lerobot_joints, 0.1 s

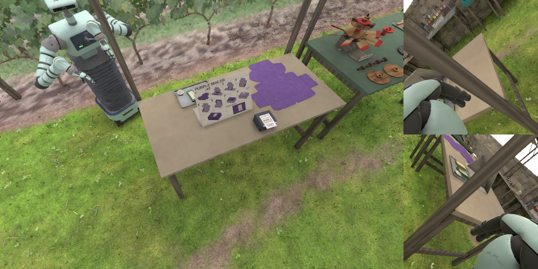R joints 43 56 -10 127 89 -99 54, 498 -202 950, 12 7 -99, 86 49 14, 81, tips 13 -10 103, 18 89 104, 3 90 105. L joints 98 31 -42 94 109 -144 122, 551 16 1086, 0 0 -100, -100 0 0, 81, tips 13 10 103, 18 -89 104, 3 -90 105. Torso joints 179. Base. Camera 1914 -347 1964, -39 35 -85, 70 71 -3
{"right_j1.pos": 42.5, "right_j2.pos": 56.1, "right_j3.pos": -9.9, "right_j4.pos": 127.2, "right_j5.pos": 89.3, "right_j6.pos": -99.2, "right_j7.pos": 53.6, "right_grip.pos": 100, "right_thumb_x.pos": 12.6, "right_thumb_y.pos": -10.3, "right_thumb_z.pos": 103.3, "right_index_x.pos": 17.8, "right_index_y.pos": 89.0, "right_index_z.pos": 104.3, "right_middle_x.pos": 3.4, "right_middle_y.pos": 89.6, "right_middle_z.pos": 105.3, "left_j1.pos": 97.8, "left_j2.pos": 31.3, "left_j3.pos": -41.5, "left_j4.pos": 94.4, "left_j5.pos": 109.2, "left_j6.pos": -143.7, "left_j7.pos": 122.5, "left_grip.pos": 100, "left_thumb_x.pos": 12.7, "left_thumb_y.pos": 10.3, "left_thumb_z.pos": 103.3, "left_index_x.pos": 17.8, "left_index_y.pos": -89.0, "left_index_z.pos": 104.3, "left_middle_x.pos": 3.4, "left_middle_y.pos": -89.5, "left_middle_z.pos": 105.2, "t1.pos": 178.7, "forward.pos": 0.0, "left.pos": 0.0, "turn_left.pos": 0.0}

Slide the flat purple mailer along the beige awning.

{"right_j1.pos": 42.9, "right_j2.pos": 56.1, "right_j3.pos": -10.3, "right_j4.pos": 127.2, "right_j5.pos": 89.3, "right_j6.pos": -99.4, "right_j7.pos": 54.0, "right_grip.pos": 100, "right_thumb_x.pos": 12.6, "right_thumb_y.pos": -10.3, "right_thumb_z.pos": 103.3, "right_index_x.pos": 17.8, "right_index_y.pos": 89.0, "right_index_z.pos": 104.3, "right_middle_x.pos": 3.4, "right_middle_y.pos": 89.6, "right_middle_z.pos": 105.3, "left_j1.pos": 97.5, "left_j2.pos": 31.6, "left_j3.pos": -41.4, "left_j4.pos": 94.7, "left_j5.pos": 109.2, "left_j6.pos": -143.7, "left_j7.pos": 122.4, "left_grip.pos": 100, "left_thumb_x.pos": 12.7, "left_thumb_y.pos": 10.3, "left_thumb_z.pos": 103.3, "left_index_x.pos": 17.8, "left_index_y.pos": -89.0, "left_index_z.pos": 104.3, "left_middle_x.pos": 3.4, "left_middle_y.pos": -89.5, "left_middle_z.pos": 105.2, "t1.pos": 178.7, "forward.pos": 1.6, "left.pos": 5.4, "turn_left.pos": -0.1}
